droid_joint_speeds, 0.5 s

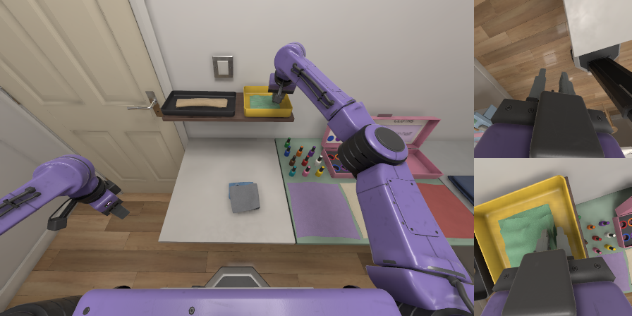R joints 99 13 99 40 -81 -95 63, 758 -173 330, 48 -7 -87, -14 -99 0, 18. L joints 95 104 86 137 -54 -112 39, 326 380 183, 0 1 -100, -50 -87 0, 30. Torso joints 752. Base. Head 0 50. Camera 127 0 684, 64 0 -77, 0 -100 0

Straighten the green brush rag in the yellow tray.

[0.05, -0.02, 0.15, -0.04, 0.09, -0.24, -0.04, 0.81, 0.00, 0.00, 0.00, 0.00, 0.00, 0.00, 0.00, 0.69, -0.001, 0.000, 0.000, 0.000, 0.00, 0.00]
